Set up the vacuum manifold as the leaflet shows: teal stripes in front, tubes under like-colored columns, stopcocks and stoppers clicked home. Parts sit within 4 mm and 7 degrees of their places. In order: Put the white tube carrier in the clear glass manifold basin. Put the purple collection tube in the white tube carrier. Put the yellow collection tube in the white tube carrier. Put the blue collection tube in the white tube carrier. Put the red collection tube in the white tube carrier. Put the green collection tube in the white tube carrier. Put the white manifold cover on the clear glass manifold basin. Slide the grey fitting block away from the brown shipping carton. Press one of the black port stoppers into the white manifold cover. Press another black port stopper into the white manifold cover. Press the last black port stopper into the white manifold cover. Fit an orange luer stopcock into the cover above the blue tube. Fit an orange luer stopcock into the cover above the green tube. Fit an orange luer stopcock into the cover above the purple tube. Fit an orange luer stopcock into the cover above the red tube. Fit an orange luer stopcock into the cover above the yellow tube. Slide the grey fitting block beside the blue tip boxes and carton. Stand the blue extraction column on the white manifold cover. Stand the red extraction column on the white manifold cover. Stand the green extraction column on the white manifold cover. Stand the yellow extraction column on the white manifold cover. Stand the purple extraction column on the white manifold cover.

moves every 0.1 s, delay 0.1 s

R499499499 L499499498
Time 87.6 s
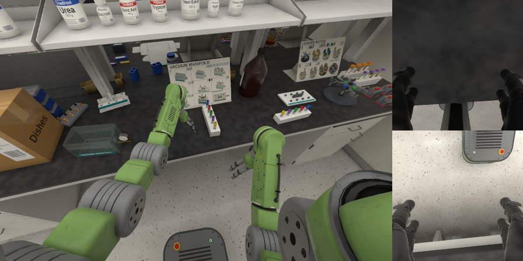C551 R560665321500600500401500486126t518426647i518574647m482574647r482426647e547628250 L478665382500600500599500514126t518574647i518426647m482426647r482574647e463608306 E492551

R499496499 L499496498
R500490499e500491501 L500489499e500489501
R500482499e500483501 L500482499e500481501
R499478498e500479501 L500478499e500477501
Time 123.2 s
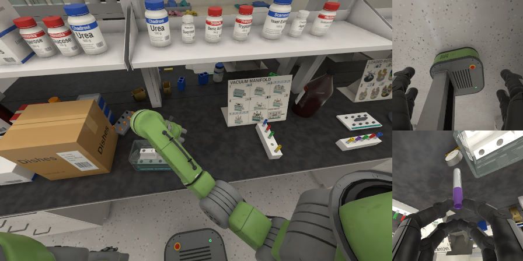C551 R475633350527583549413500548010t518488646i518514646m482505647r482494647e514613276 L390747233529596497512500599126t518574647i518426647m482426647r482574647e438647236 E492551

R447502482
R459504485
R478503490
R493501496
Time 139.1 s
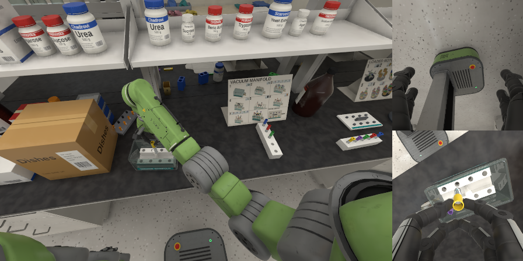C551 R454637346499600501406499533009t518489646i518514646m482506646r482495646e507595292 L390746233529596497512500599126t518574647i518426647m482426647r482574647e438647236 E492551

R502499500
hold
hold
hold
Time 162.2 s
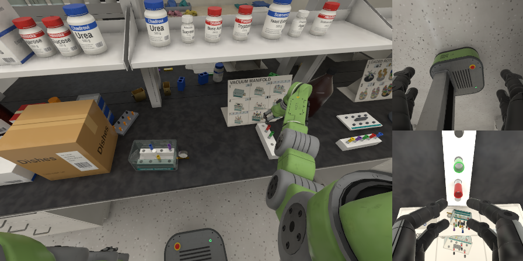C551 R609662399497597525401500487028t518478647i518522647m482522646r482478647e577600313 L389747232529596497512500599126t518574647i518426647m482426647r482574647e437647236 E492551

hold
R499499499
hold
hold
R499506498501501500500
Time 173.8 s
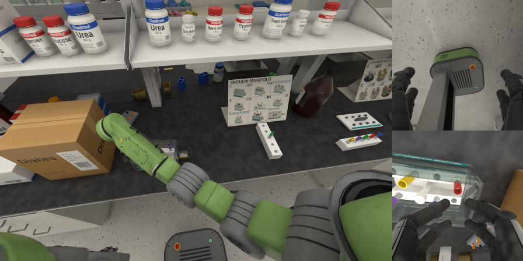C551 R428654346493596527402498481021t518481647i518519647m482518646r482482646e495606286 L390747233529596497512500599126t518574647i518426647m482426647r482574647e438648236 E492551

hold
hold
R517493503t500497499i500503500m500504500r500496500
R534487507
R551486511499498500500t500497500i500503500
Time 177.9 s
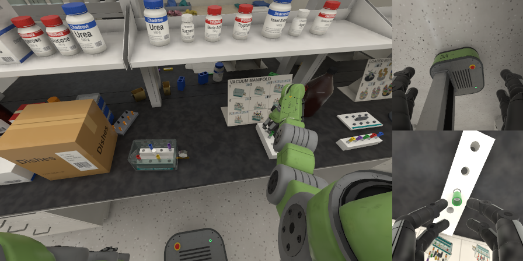C551 R608669387500600500411500454027t518478647i518521647m482522646r482478646e577598316 L389746232529596497512500599126t518574647i518426647m482426647r482574647e437647236 E492551

R500505499t500505500i500495500
R500502498t500505500i500495500m500496500r500504500
Rt500505500i500495500m500496500r500504500
Rt500505500i500495500m500496500r500504500
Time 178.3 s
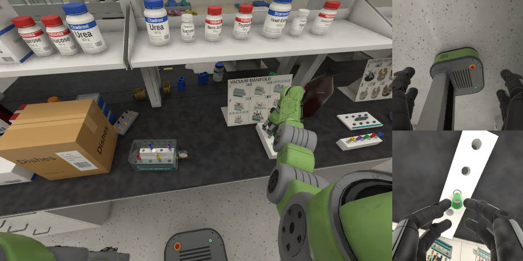C551 R608670387500600500411500455013t518486647i518515647m482516646r482484646e577598316 L389746232529596497512500599126t518574647i518426647m482426647r482574647e437647236 E492551

R500499499t500505500i500495500m500496500r500504500
Rt500500499i500500499m500496500r500504500
Ri500500499m500496500r500504500
Rt500500499m500496500r500504500
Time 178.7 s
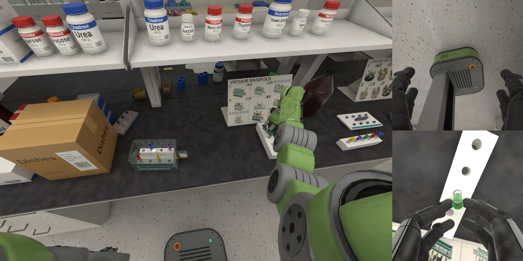C551 R608670387500600501411501454013t518486646i518515647m482512646r482488646e577598316 L389746232529596497512500599126t518574647i518426647m482426647r482574647e437647236 E492551

Rm500496500r500504500
Rt500499500m500496500r500504500
Rm500496500r500504500
R500496499m500496500r500504500
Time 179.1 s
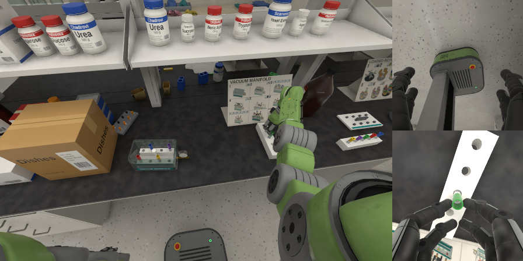C551 R608670387500600501411501454014t518485646i518515647m482508646r482492646e577598316 L389746232529596497512500599126t518574647i518426647m482426647r482574647e437647236 E492551

R500491499t500502499i500497499m500498499r500502499
R500485499t500507498i500490497m500492496r500508496
R499480498t500511496i500485494m500486493r500514493
R499472498t500511495i500484493m500485492r500515492
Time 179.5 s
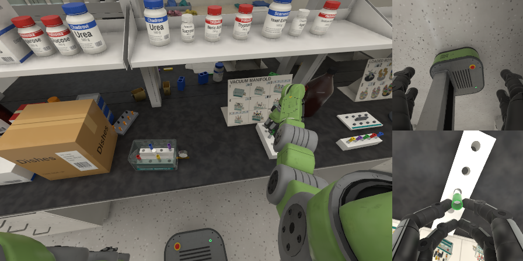C551 R608664387500600501411501454010t518487646i518513646m482506646r482495646e577597316 L389746232529596497512500599126t518574647i518426647m482426647r482574647e437647236 E492551

R499469498t500511496
R500478499
Rm500486493r500514493
hold
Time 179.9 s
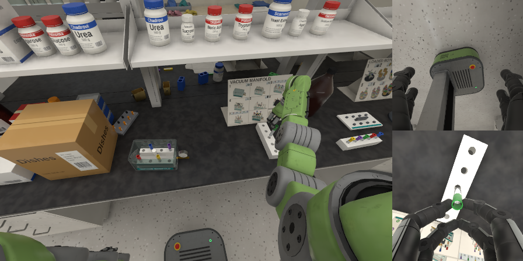C551 R608657387500600501411501454010t518487646i518513646m482506645r482495645e577594316 L389747233529596497512500599126t518574647i518426647m482426647r482574647e438647236 E492551

hold
hold
R499499498
R498499497
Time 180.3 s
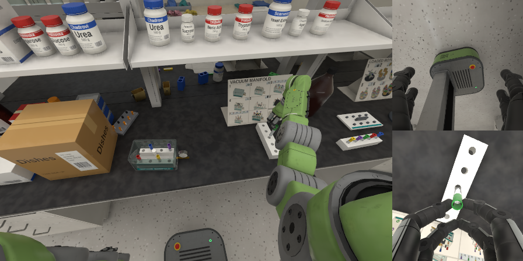C551 R608657387500600501411501454010t518487646i518513646m482506645r482495645e576594316 L389746232529596497512500599126t518574647i518426647m482426647r482574647e437647236 E492551

hold
hold
hold
hold
R486492496
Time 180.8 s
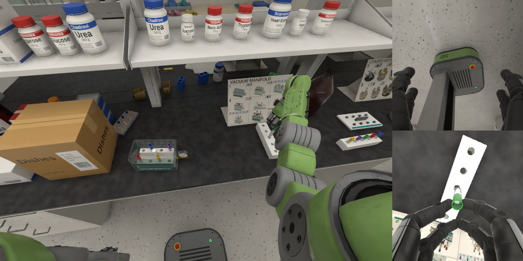C551 R608657387500600501411501454010t518487646i518513646m482506645r482495645e576594315 L389746232529596497512500599126t518574647i518426647m482426647r482574647e437647236 E492551

R469485492
R453481487500499500500
R443481485
R437482484499499500500
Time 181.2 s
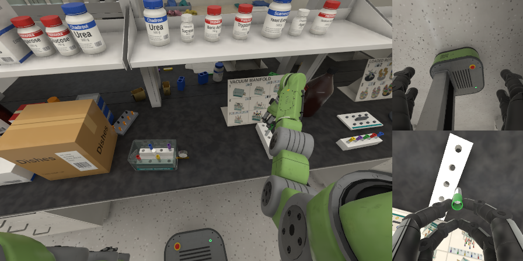C551 R594651383501600501411501454010t518487646i518513646m482506645r482495645e566598309 L389746232529596497512500599126t518574647i518426647m482426647r482574647e437647236 E492551

R436484484499499500500
R436486484e470501483
R436488484499499501500e471498484 Le498497500
R436488484
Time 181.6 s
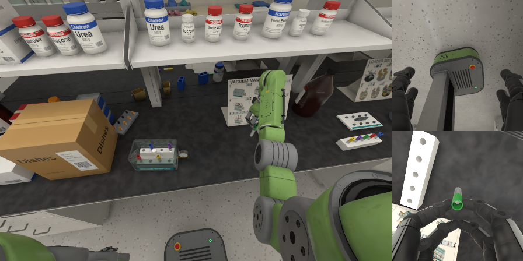C551 R568646377501600502412502453010t518487646i518513646m482506645r482495645e554601301 L390747233529596496512500599126t518574647i518426647m482426647r482574647e437647236 E492551

R436489483499499501500
R436489482499499500500
R436490482
R436490482499499501500
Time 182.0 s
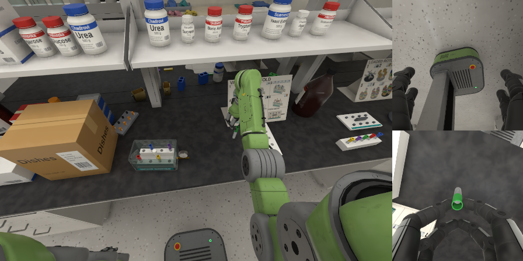C551 R542641371502600501412502452010t518487646i518513646m482506645r482495645e544601296 L390747233529596497512500599126t518574647i518426647m482426647r482574647e437647236 E492551

R436491481499499501500
R436492481
R436492481499499501500
R437492481e475491495 Le500501500
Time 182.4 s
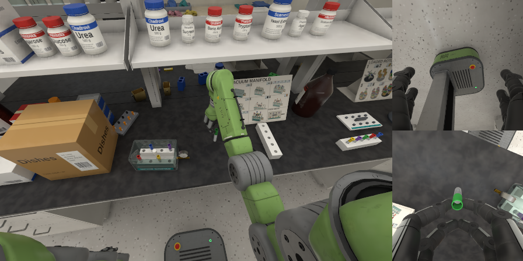C551 R512637363502600501413502451010t518487646i518513646m482506645r482495645e533600293 L390747233529596497512500599126t518574647i518426647m482426647r482574647e437647236 E492551

R438494480500499500500e475491495
R438495479e474491496
R438496479500499501500e473492497
R439498479e472490498 Le499499500
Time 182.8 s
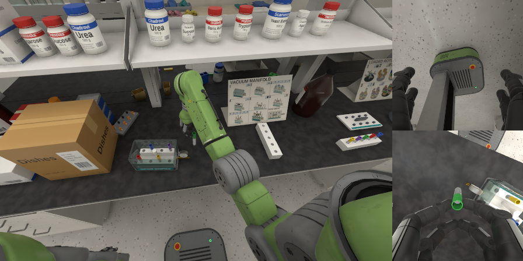C551 R489636356503600501414503450010t518487646i518513646m482506645r482495645e522595291 L390747233529596497512500599126t518574647i518426647m482426647r482574647e437647236 E492551

R442501479500499501500e472495499
R451504481e475500499
R462506484
R480504490
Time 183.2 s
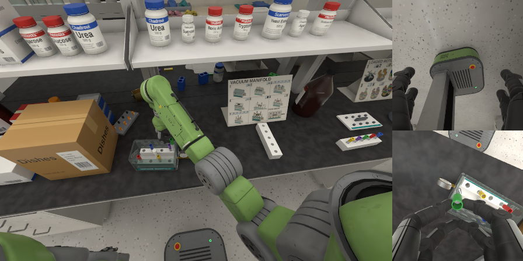C551 R466636348503600500414503449010t518487646i518513646m482506645r482495645e512594291 L390747233529596497512500599126t518574647i518426647m482426647r482574647e438648236 E492551

R494501496
hold
hold
hold
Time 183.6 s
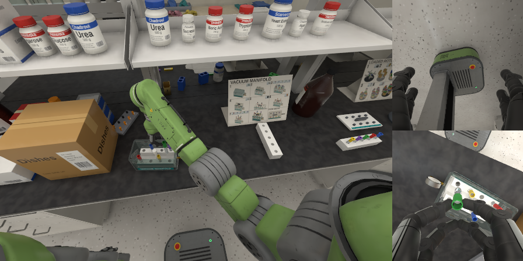C551 R462637347502600501414502449010t518487646i518513646m482506645r482495645e511594291 L390747233529596497512500599126t518574647i518426647m482426647r482574647e438648236 E492551

hold
hold
R502499500
hold
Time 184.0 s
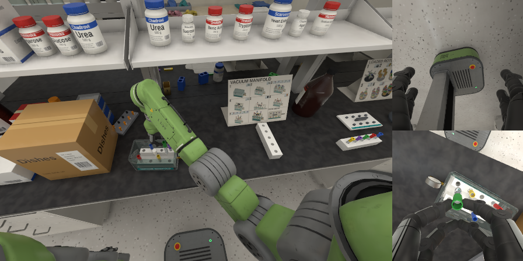C551 R462637347502600501414502449010t518487646i518513646m482506645r482495645e511594291 L390747233529596497512500599126t518574647i518426647m482426647r482574647e438648236 E492551

hold
hold
R502517498
R502534498
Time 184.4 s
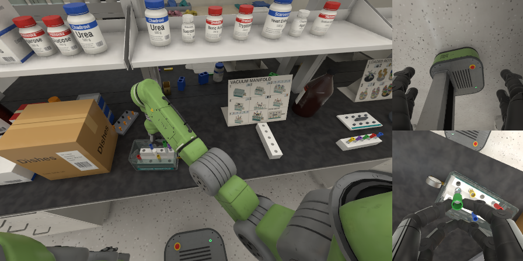C551 R462639347502600501414502449010t518487646i518513646m482506645r482495645e511596291 L390747233529596497512500599126t518574647i518426647m482426647r482574647e438648236 E492551

R502544498
R502540499501500500500
R502530499
R501518499
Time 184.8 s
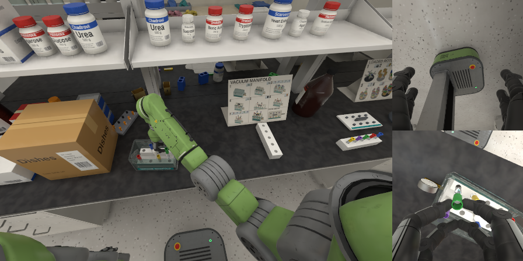C551 R463656347502600501414502449010t518487646i518513646m482506645r482495645e512606289 L390747233529596497512500599126t518574647i518426647m482426647r482574647e438647236 E492551

R501510499
R501509498
R501509499
R501509499t500511495i500486494
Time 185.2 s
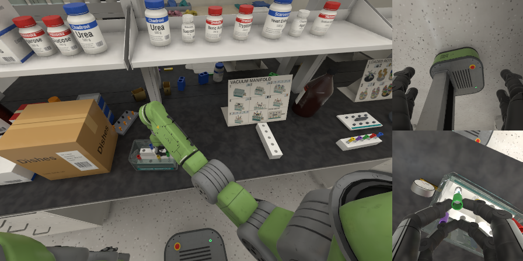C551 R463660347502600501414502449010t518487646i518513646m482506645r482495645e513609289 L390747233529596497512500599126t518574647i518426647m482426647r482574647e438648236 E492551

R502509500
R502508499
R501505499
R501501499
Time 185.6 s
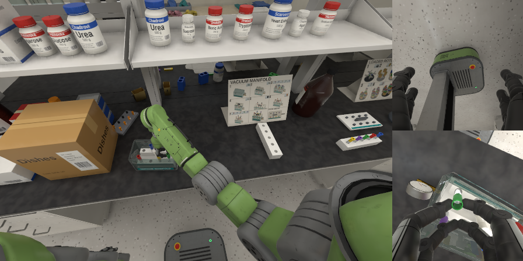C551 R463664347502600501414502449009t518487646i518513646m482506645r482495645e513611289 L390747233529596497512500599126t518574647i518426647m482426647r482574647e438648236 E492551

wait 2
Rt500508496i500489496m500489495r500511495
Rt500503499i500496499m500496499r500504499
Rt500499500i500501500m500501500r500499500
Rt500499500i500501500m500501500r500499500
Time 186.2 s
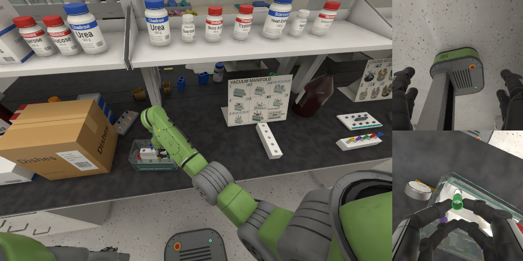C551 R463664347502600501414502449013t518486646i518515646m482507646r482493646e513611289 L390747233529596497512500599126t518574647i518426647m482426647r482574647e438648236 E492551

Rt500498500i500502500m500502500r500498500
Rt500498500i500502500m500502500r500498500
Rt500495500i500505500m500506500r500494500
Rt500496500i500504500m500509500r500491500
Rt500499500i500501500m500508500r500491500
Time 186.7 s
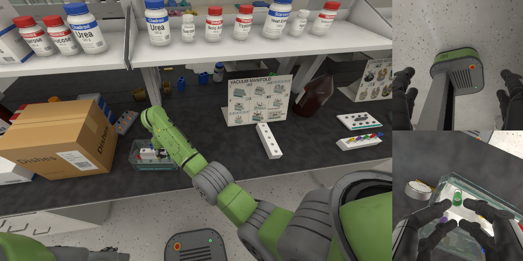C551 R463664347502600501414502449020t518482646i518518646m482511646r482489646e513611289 L390747233529596497512500599126t518574647i518426647m482426647r482574647e438648236 E492551

hold
R501499499m500503500
R501497499
R501494499t500499500
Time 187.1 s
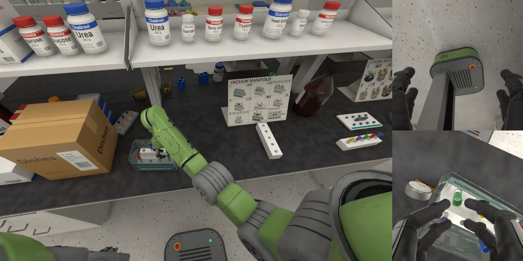C551 R463664347502600501414502449020t518482646i518518646m482518646r482482646e513611289 L390747233529596497512500599126t518574647i518426647m482426647r482574647e438648236 E492551

R501490499
R501485499
R501483499
R501483499
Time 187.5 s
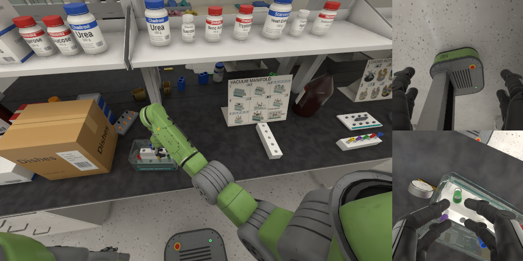C551 R463658347502600501414502449021t518481646i518518646m482518646r482482646e513608289 L390747233529596497512500599126t518574647i518426647m482426647r482574647e438648236 E492551

R502490499
hold
hold
R501499499
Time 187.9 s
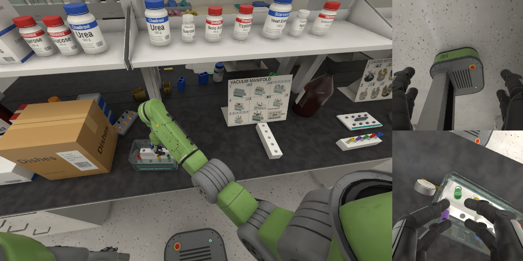C551 R463656347502600501414502449021t518481646i518518646m482518646r482482646e513607289 L390747233529596497512500599126t518574647i518426647m482426647r482574647e438648236 E492551

R503499499500499500500t500497500i500503500m500503500r500497500
R514498501500497500500
R528497503500494501500i500503500
R541496506499489501500e523498495 Le499500499
R550496508499485500500e526496494
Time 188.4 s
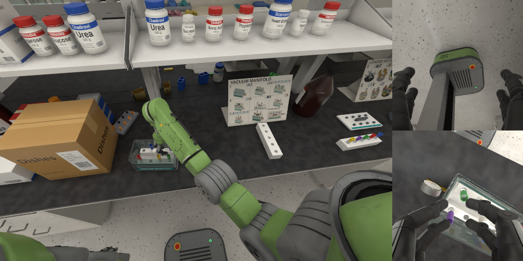C551 R470655348501600501418502444027t518478646i518521646m482521646r482479646e519607287 L390747233529596497512500599126t518574647i518426647m482426647r482574647e439647236 E492551

R555496509499483500500e527496494 Le497498500
R557497509499483500500e526497494 Le498500500
R556501509499484500500e525499494
R553503508500485499500e522499494 Le500500500
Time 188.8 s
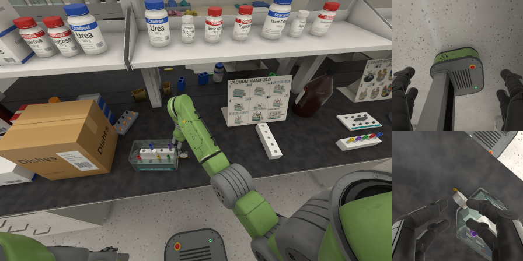C551 R492654352500600500433500426027t518478646i518521646m482521646r482479646e530607285 L390747233529596497512500599126t518574647i518426647m482426647r482574647e437647236 E492551

R545507506500490499500e517502495
R534510503500494500500e513504496
R519508501
R508503500
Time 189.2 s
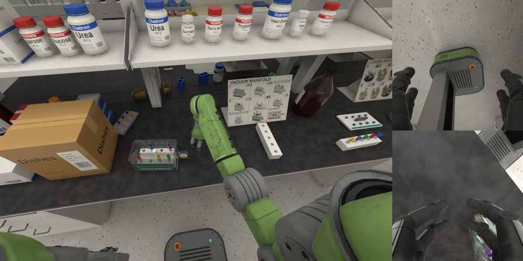C551 R509658354499600500444500417027t518478646i518521646m482521646r482479646e535608282 L390747233529596497512500599126t518574647i518426647m482426647r482574647e437647236 E492551

hold
hold
hold
B500497500
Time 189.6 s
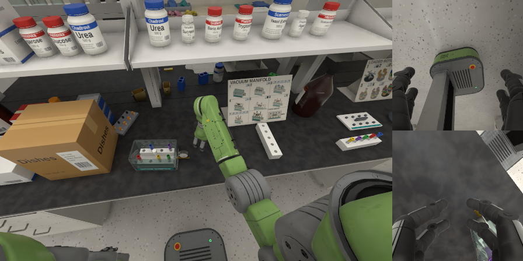C551 R509658354500600500444500417027t518478646i518521646m482521646r482479646e536608282 L390747233529596497512500599126t518574647i518426647m482426647r482574647e438647236 E492551

B501491500
B502484500
B503478500
B503472499
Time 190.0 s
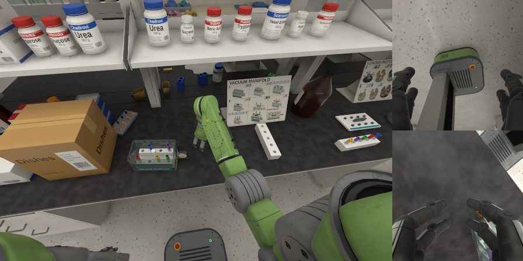C551 R510658354500600500444500417027t518478646i518521646m482521646r482479646e539608283 L391748233529596497512500599126t518574647i518426647m482426647r482574647e441648237 E492551

R503500500 B504466499
B505460499
B505454499
B506449499
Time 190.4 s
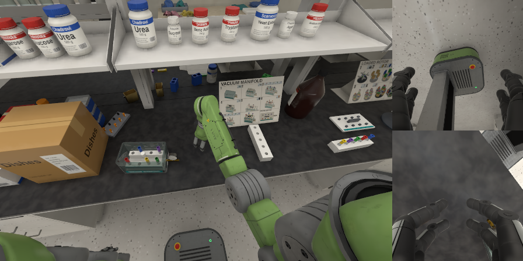C551 R510658354500600500444500417027t518478646i518521646m482521646r482479646e539608283 L390747233529596497512500599126t518574647i518426647m482426647r482574647e441648237 E492551

B506445499
B507441499
B507436499
B508433499
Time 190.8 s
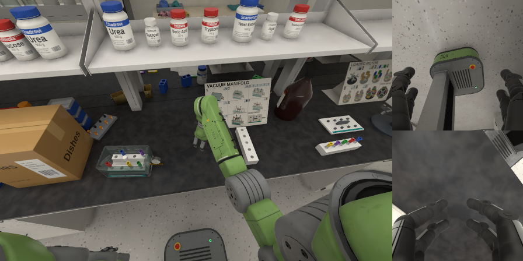C551 R510658354500600500444500417027t518478646i518521646m482521646r482479646e540608284 L390747233529596497512500599126t518574647i518426647m482426647r482574647e442648237 E492551

B508431499
B509429499
B509427499
B509426498
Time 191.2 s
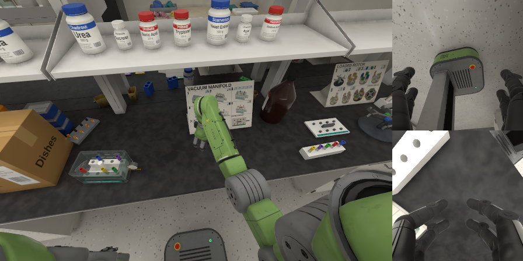C551 R509658354500600500444500417027t518478646i518521646m482521646r482479646e536608283 L390747233529596497512500599126t518574647i518426647m482426647r482574647e438647236 E492551

B508425498
B508426499
B509426499
B509428499
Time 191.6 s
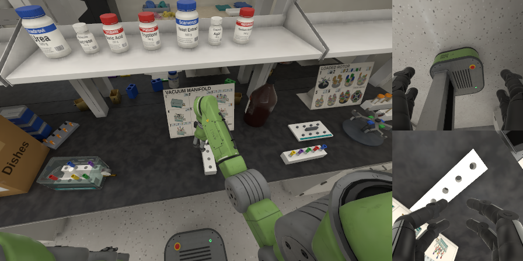C551 R509658354500600500444500417027t518478646i518521646m482521646r482479646e539608283 L389747233529596497512500599126t518574647i518426647m482426647r482574647e441647237 E492551

B508429498
B508433499
B508435499
B507439499
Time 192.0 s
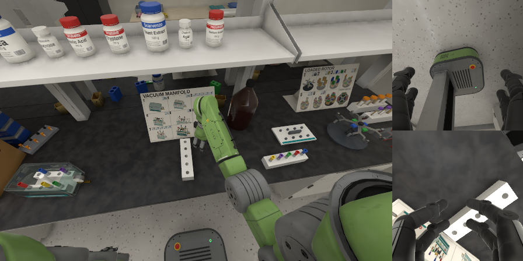C551 R509658354500600500444500417027t518478646i518521646m482521646r482479646e538608283 L389747233529596497512500599126t518574647i518426647m482426647r482574647e440647237 E492551

B506443499
B506448499
B506452499
B505457499
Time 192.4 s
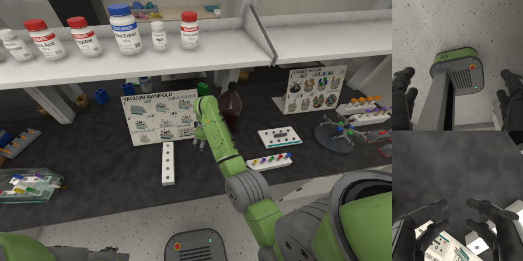C551 R509658354499600500444500417027t518478646i518521646m482521646r482479646e535608282 L389747233529596497512500599126t518574647i518426647m482426647r482574647e437647236 E492551

B504463499
B503470499
B503476500
B502482500
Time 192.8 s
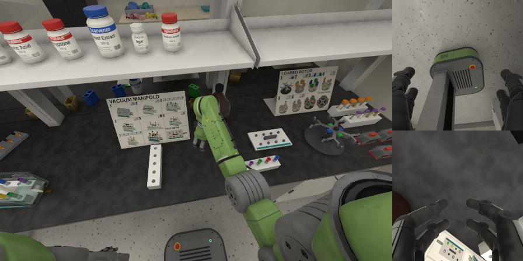C551 R509658354499600500444500417027t518478646i518521646m482521646r482479646e535608282 L389747232529596496512500599126t518574647i518426647m482426647r482574647e437647236 E492551

B502488500
hold
hold
hold
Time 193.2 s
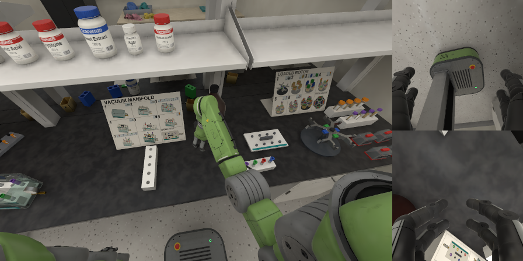C551 R509658354499600500444500417027t518478646i518521646m482521646r482479646e534608282 L389747233529596497512500599126t518574647i518426647m482426647r482574647e436647236 E492551

hold
hold
hold
hold
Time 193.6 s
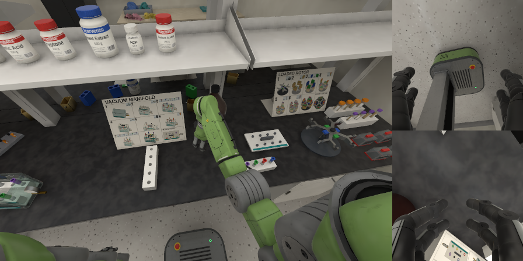C551 R509658354500600500444500417027t518478646i518521646m482521646r482479646e536608283 L390747233529596497512500599126t518574647i518426647m482426647r482574647e438647236 E492551

R516498504500498500500
R531496508500496500500
R546498512500492500500
R554501515500489500500e516501508
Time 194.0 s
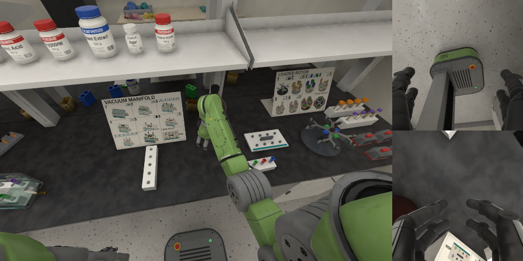C551 R517657357500600500447500415027t518478646i518521646m482521646r482479646e539607283 L390747233529596497512500599126t518574647i518426647m482426647r482574647e438647236 E492551

R559505517500486500500
R561507518500486500500
R561508519501486499500
R560509518501486499500
